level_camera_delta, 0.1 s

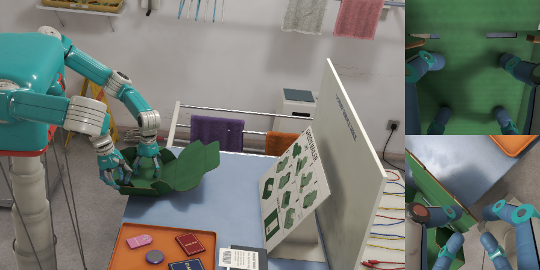R -193 974 1366, 34 94 -1, -94 34 8, 32, tips 0 -23 121, 23 0 121, 0 22 120, -22 0 120. L -121 1072 1604, 0 100 0, 73 0 69, 78, tips 0 46 123, 46 0 123, 0 -46 123, -47 0 123. Base. Camera 1087, 4 49 87, 100 -9 0

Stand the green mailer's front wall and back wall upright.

R464495526506517511492t500508498i489500497m500489497r511500497 L499516501501500499500t500500500i488500500m500500501r503500501 B500500500
